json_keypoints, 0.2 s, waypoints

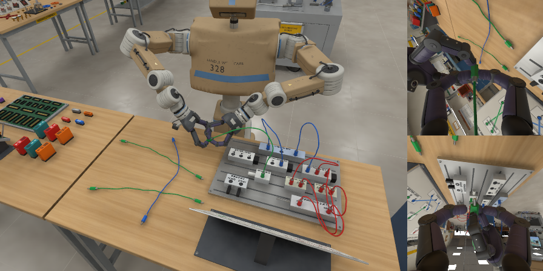R 477 -42 181, 6 62 -78, -100 9 0, 26, tips 0 -22 130, 0 21 131. L 484 -43 186, 41 -74 -53, 5 60 -80, 7, tips 0 12 130, 0 -12 130. Base. Camera 1178 94 871, -72 -16 -68, -18 98 -4
{"right": {"points": [470.4, -116.4, 275.4, 500.1, -44.0, 181.5, 454.1, -40.0, 181.4], "thumb": [0.0, -21.9, 130.2], "index": [0.0, 20.9, 130.7]}, "left": {"points": [434.2, 45.7, 249.9, 484.4, -34.6, 175.0, 483.0, -51.2, 196.8], "thumb": [0.0, 11.6, 129.6], "index": [0.0, -12.4, 129.8]}, "base": [0.0, 0.0, 0.000]}

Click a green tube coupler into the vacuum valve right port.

{"right": {"points": [468.7, -135.9, 276.3, 498.3, -64.3, 181.8, 452.1, -59.9, 182.1], "thumb": [0.0, -21.8, 130.2], "index": [0.0, 20.8, 130.7]}, "left": {"points": [433.7, 48.2, 250.4, 483.7, -34.4, 178.5, 482.7, -46.4, 194.4], "thumb": [0.0, -4.2, 118.6], "index": [0.0, 10.7, 113.8]}}
